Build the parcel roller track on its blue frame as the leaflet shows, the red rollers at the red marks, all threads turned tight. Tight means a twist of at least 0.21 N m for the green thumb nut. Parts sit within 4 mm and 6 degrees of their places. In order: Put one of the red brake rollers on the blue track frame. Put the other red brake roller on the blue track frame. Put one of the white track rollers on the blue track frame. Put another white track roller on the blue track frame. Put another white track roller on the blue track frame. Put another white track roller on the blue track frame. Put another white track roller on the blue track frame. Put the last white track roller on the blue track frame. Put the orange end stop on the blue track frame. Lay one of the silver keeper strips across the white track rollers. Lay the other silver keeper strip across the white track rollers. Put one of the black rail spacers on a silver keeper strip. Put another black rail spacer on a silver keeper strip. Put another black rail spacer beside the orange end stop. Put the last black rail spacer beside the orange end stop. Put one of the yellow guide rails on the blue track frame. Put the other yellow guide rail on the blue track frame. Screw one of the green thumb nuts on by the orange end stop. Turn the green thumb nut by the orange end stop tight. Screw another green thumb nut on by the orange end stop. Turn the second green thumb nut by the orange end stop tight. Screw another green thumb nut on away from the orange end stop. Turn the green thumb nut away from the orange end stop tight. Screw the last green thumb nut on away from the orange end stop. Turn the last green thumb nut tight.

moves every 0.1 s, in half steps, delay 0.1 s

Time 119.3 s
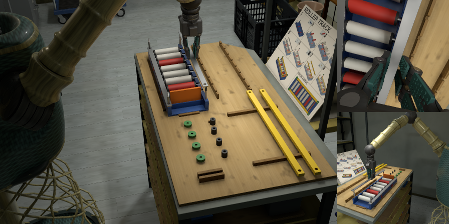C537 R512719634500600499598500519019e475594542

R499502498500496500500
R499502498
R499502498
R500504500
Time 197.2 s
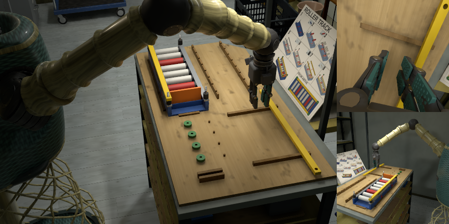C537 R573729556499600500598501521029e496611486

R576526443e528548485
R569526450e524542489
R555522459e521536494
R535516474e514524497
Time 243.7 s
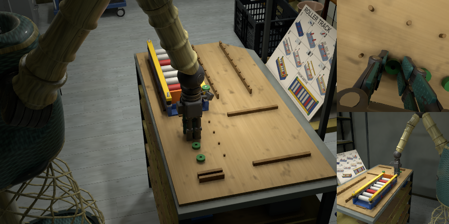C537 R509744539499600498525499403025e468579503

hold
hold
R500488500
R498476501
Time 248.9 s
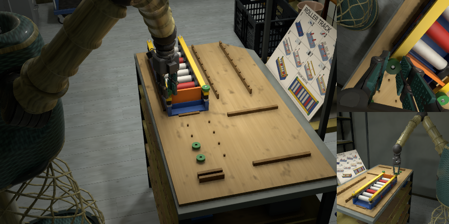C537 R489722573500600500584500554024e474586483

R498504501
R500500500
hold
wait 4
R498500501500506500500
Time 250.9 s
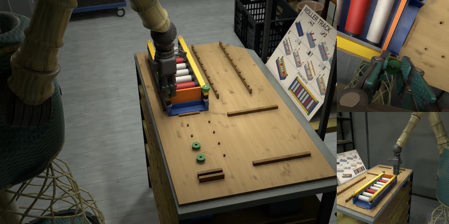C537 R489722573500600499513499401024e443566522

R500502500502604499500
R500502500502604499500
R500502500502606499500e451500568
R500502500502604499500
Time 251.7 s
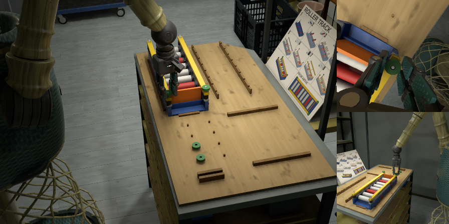C537 R489723573500600499408500461035e425566547

hold
R499500498500494500500
R498500501500466500500e520494469
R499500503500436500500
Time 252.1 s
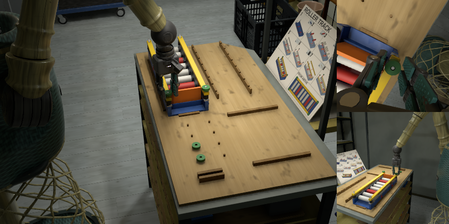C537 R489723573501600499411500454034e426565546

R500498500500412500500
R501498497500398500500
R498498501498394501500
R498500501497394499500e552504429
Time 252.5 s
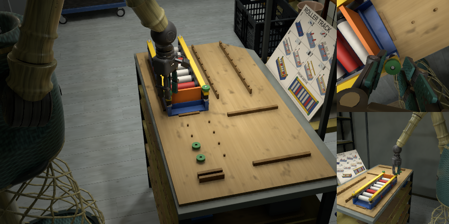C537 R489722573500600500455500411034e433564535

R501500502500396500500
R500500500500396500500
R500500500500394500500
R498500501498394501500
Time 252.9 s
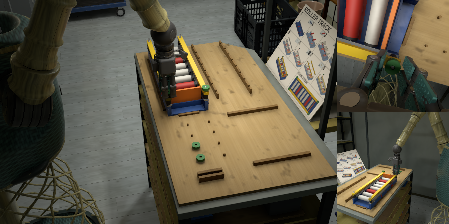C537 R489723573501600500541500409034e447567516

R500498500498396501500
R500500500500396500500e560532423
R500500500500394500500
R500500500499394498500
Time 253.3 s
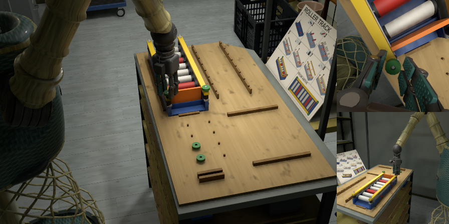C537 R489723573500600500594499466034e460574500

R500500500499396498500e560548428
R498498501498394501500
R499500498498394501500
R500500500500396500500
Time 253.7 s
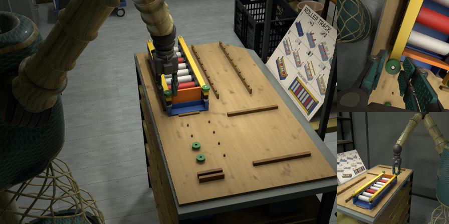C537 R489723573501600499590500543034e472584485

R499500503500396500500
R498500501500394500500e547558450
R500500500500394500500
R500500500498394501500e538554460
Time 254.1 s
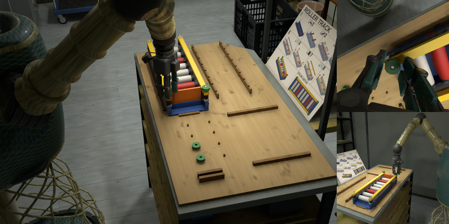C537 R489722573501600500533500594034e482596474

R498500501497394499500
R498500501500394500500
R500500500500394500500e529548470
R500502500500398500500
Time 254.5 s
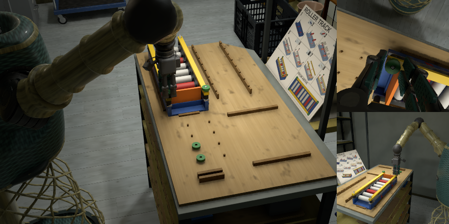C537 R489722573501600500455501589034e488607468

R500500500500410500500
R498498501498428501500e516528485
R498500501500458500500
hold
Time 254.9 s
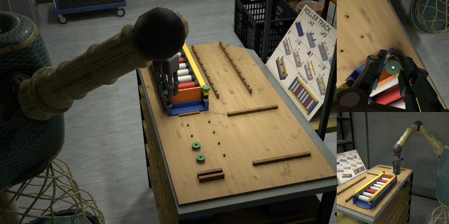C537 R489722573501600500416501555034e492613464

R500500500500498500500
R498498501500500500465
hold
hold
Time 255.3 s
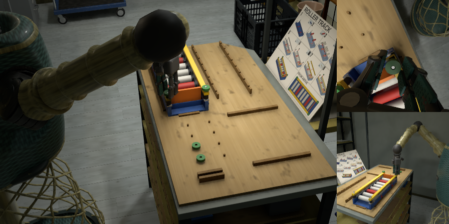C537 R489722573501600500416500554026e492613464

hold
R500500500499506498500
R500500500500534500500
R500500500500566500500
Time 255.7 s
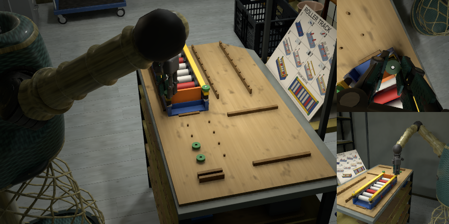C537 R489722573501600500422500562025e491612465

R500500500500590500500e482466520
R500500500500600500500
R500500500500604500500e476458526
R500500500500606500500
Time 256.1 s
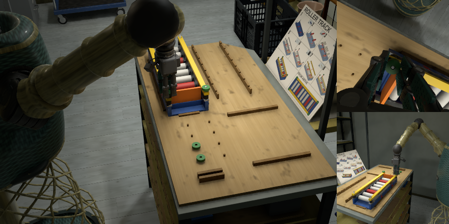C537 R489722573501600500482500598025e487603470

R500500500500606500500
R500500500500608500500e466452535
R500500500500608500500
R500500500503606501500
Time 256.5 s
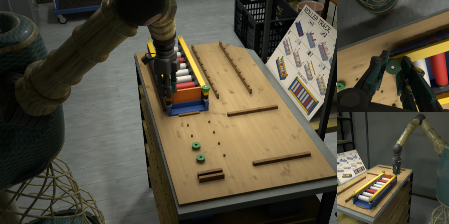C537 R489722573501600499549500587025e481595475

R500500500502606499500
R500502500500606500500e451446556
R500502500500606500500
R498502501500606500500e444448567
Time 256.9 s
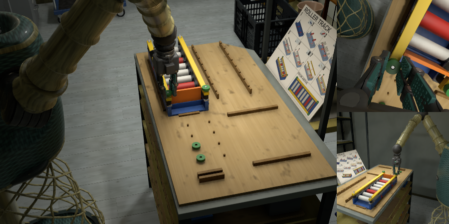C537 R489722573500600500599500516025e469581488

R498502501500606500500
R498502501500606500500
R498502501500606500500e442460576
R498502501500606500500
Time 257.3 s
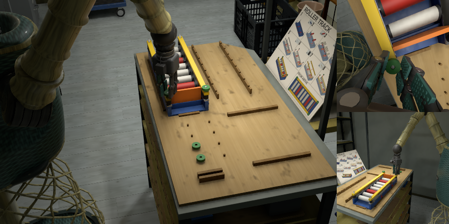C537 R489722573501600500580499440025e456571504

R498502501500606500500
R498502501500606500500
R498502501500606500500e448482571
R498502501500606500500
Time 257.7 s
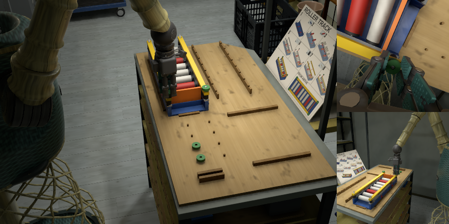C537 R489722573501600499513499401025e444566520

R498502501502606499500
R498502501502604499500
R498502501500606500500
R500502500500604500500
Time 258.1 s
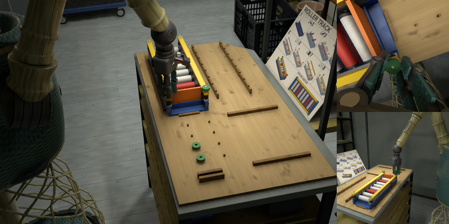C537 R489722573500600500447500415025e435564531

R500502500500590500500
R500502500499572498510e467506549
R500502500499542498500
hold
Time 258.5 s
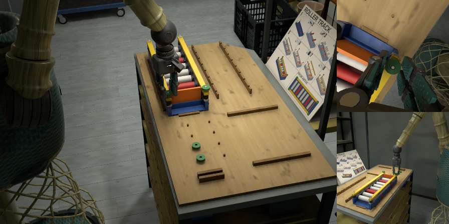C537 R489722573501600499407501463035e426565546

hold
R498500501
hold
hold
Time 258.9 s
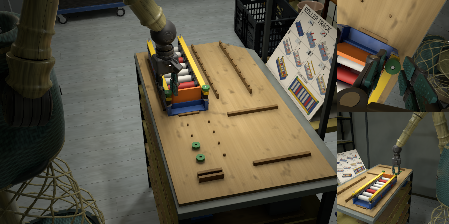C537 R489722573501600499407501463035e426565546

hold
R500500500500468500500
R500500500500432500500
R500500500500410500500
R500500500500400500500
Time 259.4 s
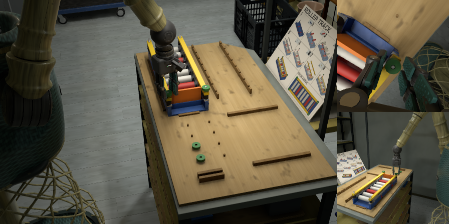C537 R489723573501600500424500435035e431565538

R498498501498394501500
R500498500498394501500
R500500500500396500500
R500500500500396500500e557514425
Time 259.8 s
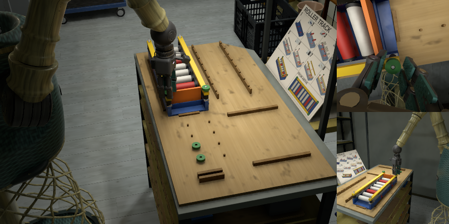C537 R489722573501600500493500400035e442565523

R500500500498396501500
R500500500499394498500
R498500501500394500500e560530421
R498498501498394501500
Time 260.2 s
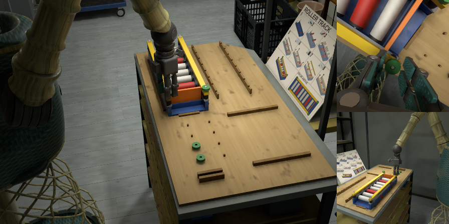C537 R489723573501600500558499419035e451568511

R500500500500396500500e561540425
R501500502500396500500
R498500501500396500500e560550428
R500500500499396498500
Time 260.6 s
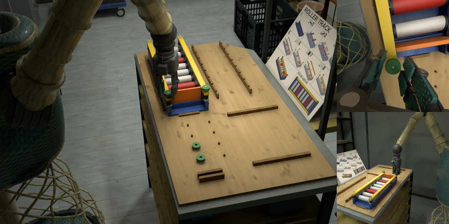C537 R489722573501600500600499495035e467580490

R500500500499394498500e555556438
R498500501498394501500
R500500500498394501500
R500500500500394500500
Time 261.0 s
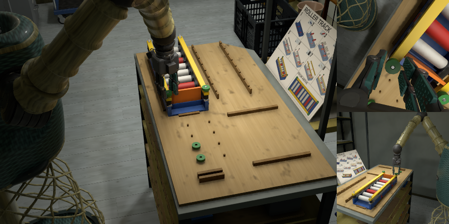C537 R489723573501600499574500567035e478591478

R498500501500394500500e539556457
R498500501500394500500
R500500500500394500500e533550468
R500500500497396499500e532548471
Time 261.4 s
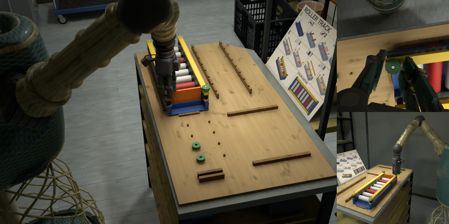C537 R489723573500600500503500600035e486603470

R498500501497396499500
R498500501500396500500
R500500500500410500500
R500500500500428500500e516530485
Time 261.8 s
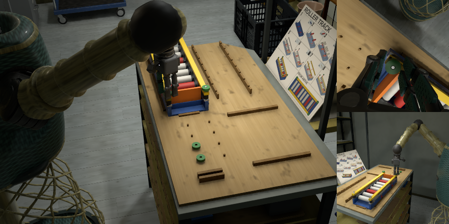C537 R489723573501600500433501574035e491611465

R499500503500458500500
hold
hold
R498498501500500500465
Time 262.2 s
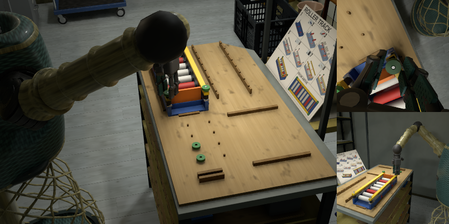C537 R489723573501600500416501554035e492614464

hold
hold
hold
R500500500500506500500
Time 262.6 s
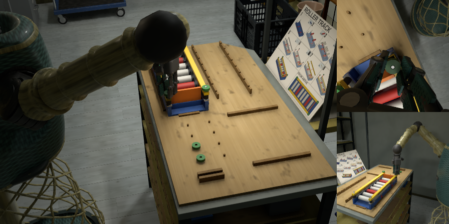C537 R489723573501600500416501554026e492613464

R500500500500534500500
R500500500500566500500
R500500500500588500500e482470515
R500500500500600500500
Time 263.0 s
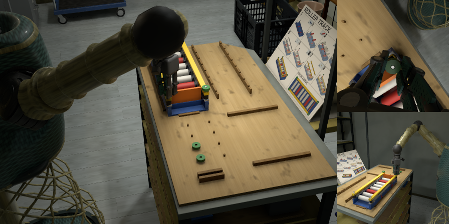C537 R489723573501600500438501579026e490609467

R500500500501606502500
R500500500502608499500e473454525
R500500500500606500500
R500500500500606500500
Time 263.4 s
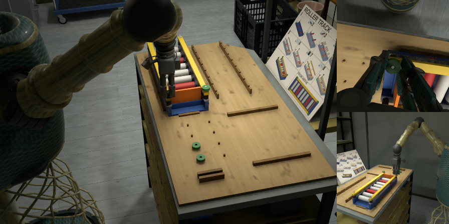C537 R489723573501600500512500599026e484599472

R500500500500606500500e463448538
R498500501500606500500
R498500501500608500500e456446547
R498500501500606500500
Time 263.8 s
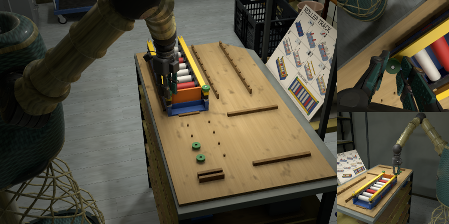C537 R489723573500600500573500568026e478591479

R498500501500604500500
R498500501500606500500e445446564
R498500501500606500500
R498500501500606500500
